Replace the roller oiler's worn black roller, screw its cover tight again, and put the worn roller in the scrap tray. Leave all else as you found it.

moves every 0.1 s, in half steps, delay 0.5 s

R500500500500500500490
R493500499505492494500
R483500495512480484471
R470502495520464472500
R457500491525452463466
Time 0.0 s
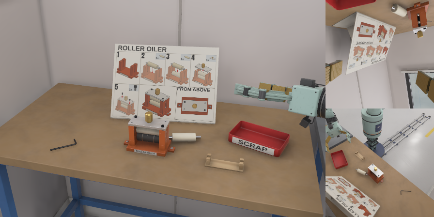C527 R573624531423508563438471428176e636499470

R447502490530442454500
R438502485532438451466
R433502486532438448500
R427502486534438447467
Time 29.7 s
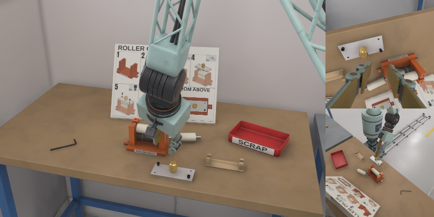C527 R501651496504584554429465561045e527470419

R476498551505560537500
R487522545504540525500
R497544543504520514500
R502550537
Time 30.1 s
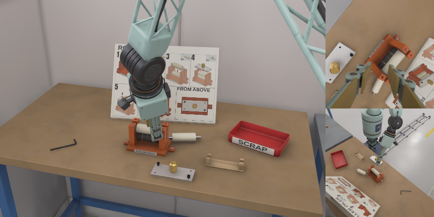C527 R492648512508586550494450586042e526473424

R504538522501500501460
R504518511
hold
hold
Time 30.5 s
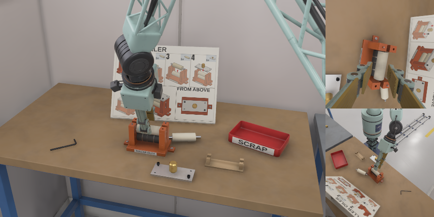C527 R490653521508587549524451584042e524479431

hold
hold
hold
hold
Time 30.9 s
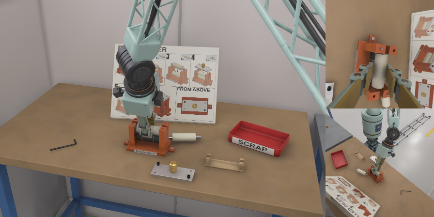C527 R490658524508587549525451583031e523483435

R500484500
R500468500
R500458500
R500462500
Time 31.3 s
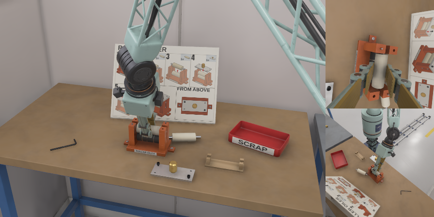C527 R490658524507587549524450583031e523483435

R500460500
R505454497
R524460492497500500500
R549470487496500502500
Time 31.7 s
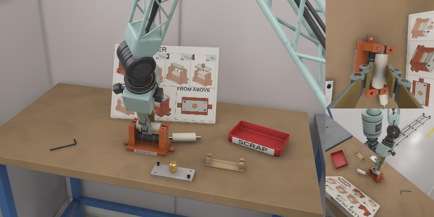C527 R490652524507586550525450583031e525480433

R581484481493500502500
R603498474490500502500
R617510470490500502500
R619516469492502501500
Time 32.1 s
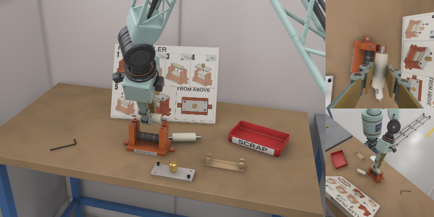C527 R493643523507587549524451584031e530474428

R619526469490502499500
R614534470490502499500
R603546474490502499500
R588552476492502501500
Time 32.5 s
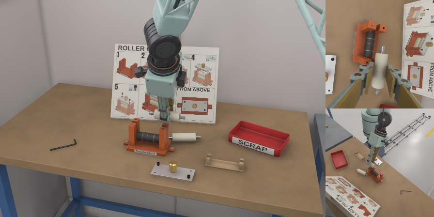C527 R515643518504589545525456586031e543467428

R565550480493502499500
R547540486
R524524492
hold
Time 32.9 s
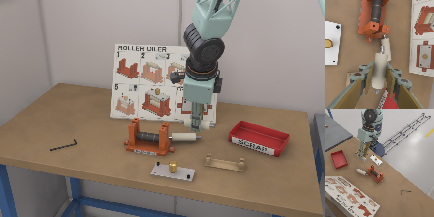C527 R535649513503592540525461589031e556465432

R501502496499500499500
hold
R500500500
hold
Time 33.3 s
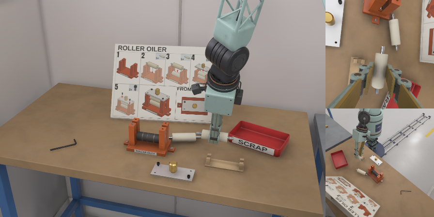C527 R546657510503593537526464590031e560468438

R501500499
R507506483
R515514465
R521518455
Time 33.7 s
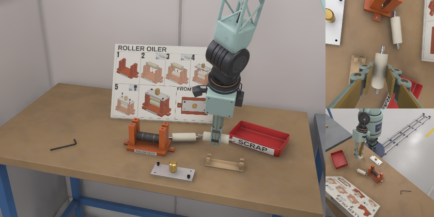C527 R546657510503593536526464590031e560469438

R527524446
R523530450
R516532466499502499500
R509530484497502497500
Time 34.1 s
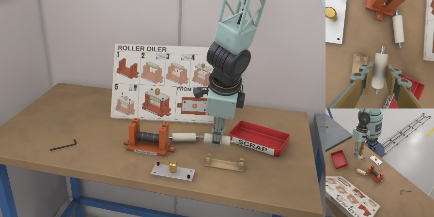C527 R548659505503593537526464590031e560469438

R504524493
R501518499
R500516500
R500512500
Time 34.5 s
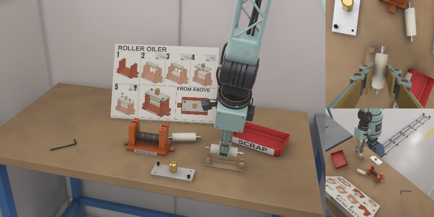C527 R552664497503593537526463589031e559470441

hold
hold
R500500500500500500511
hold
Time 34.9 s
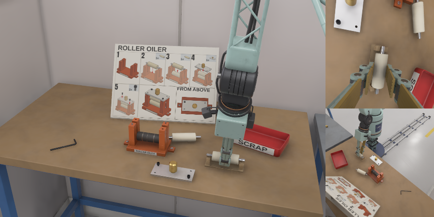C527 R553669496504593536526464590031e558474444

hold
hold
hold
R499480492
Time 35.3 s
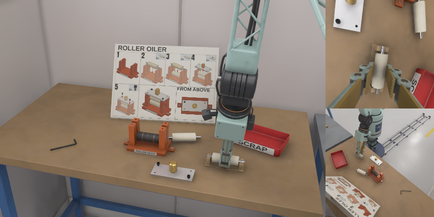C527 R553669496504593536526464590031e558474445

R497452482
R478430486503498503500
R451428502504496504500
R420440520505496507500
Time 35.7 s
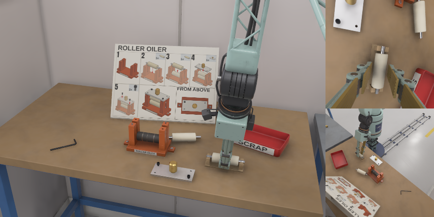C527 R553669496504593536526464590042e558474445

R399452536506496508500
R385466545508496509500
R377474548510494509500
R377480548509494511500
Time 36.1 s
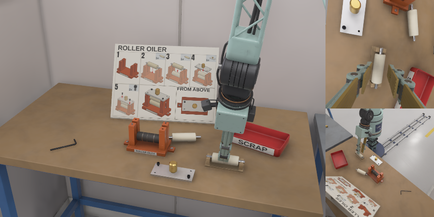C527 R546655495501592538525462589042e559465432

R374486551509494511500
R378492550511494512500
R385500548511494512500
R414518546509494511500
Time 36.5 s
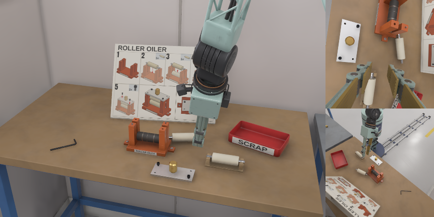C527 R525649502496590542525460588042e551464427

R446540546
R470554546
R483560544504498504500
R488554538
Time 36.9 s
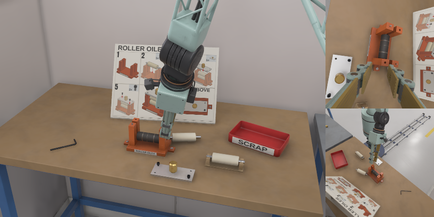C527 R500649511490588547525457587042e539469428

R493546529503498503460
R497526516503500503460
R499510507501500501460
hold
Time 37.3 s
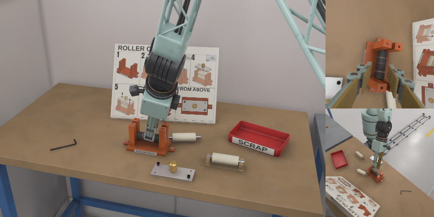C527 R492661521487586549524455586042e532480438

hold
hold
hold
hold
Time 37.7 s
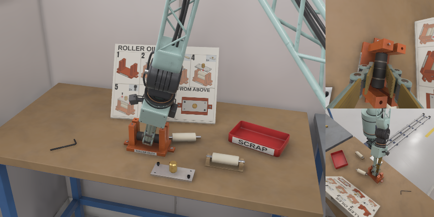C527 R491666524486586550525454585032e530485443

R500484500
R500464500
R501448499
R500444500
R500450500
R500454500
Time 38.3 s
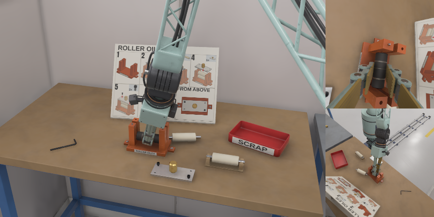C527 R491666524486586550524454586031e530484442

R500456500
R503454500
R517460502500502497500
R530468505500502494500
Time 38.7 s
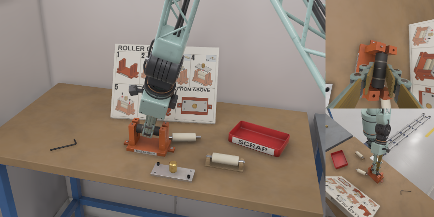C527 R491655524486586550525454586031e535477436

R547478504497504492500
R565488505494506489500
R577496507492508488500
R585500506491508489500
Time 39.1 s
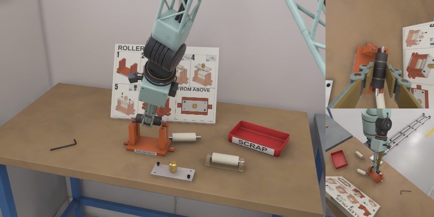C527 R492646524486586550525454586031e539472431

R594504506490510491500
R602506508487512491500
R608506508485512492500
R614508507483512495500
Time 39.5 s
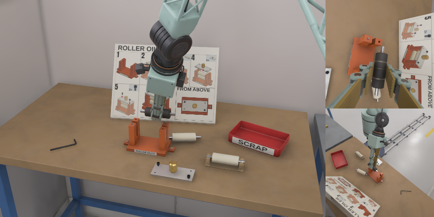C527 R503641525493588548524455586031e545468430

R617510507483514498500
R615512509482514503500
R612514509482514505500
R612516509482514508500
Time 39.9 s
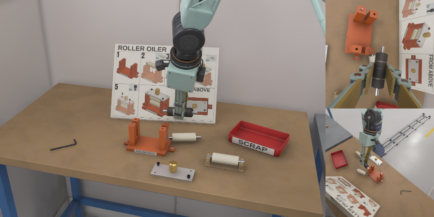C527 R523642527501591541528461588031e554467433

R610520509484514512500
R605524508488512516500
R600528508490512518500
R591530506493510520500
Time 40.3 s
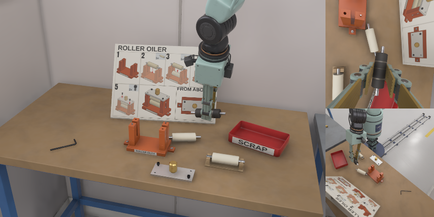C527 R547644529503596529537472589031e568467440

R583532506496510520500
R570532506498510520500
R555528504500508518500
R537520503501504511500
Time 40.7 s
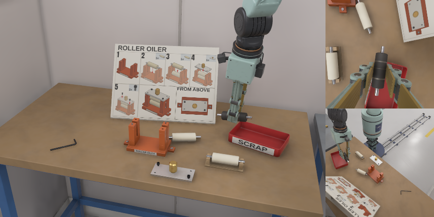C527 R572649531493598517548488587031e586471448

hold
R501500499
hold
R500500500500500500500
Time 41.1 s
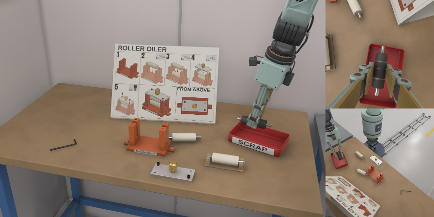C527 R587656532479597515555499583031e602476454

R503512500
R507534498500502503500
R507550498
R506550500
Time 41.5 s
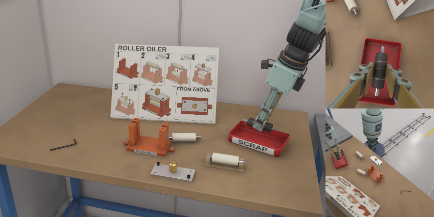C527 R589657532478596516555499583031e604477455

R501540499
R500530500501500499511
R500516500
R500506500500500500500
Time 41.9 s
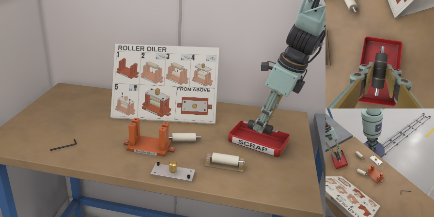C527 R590662532477596515556500583031e605481459

R500502497
hold
hold
hold
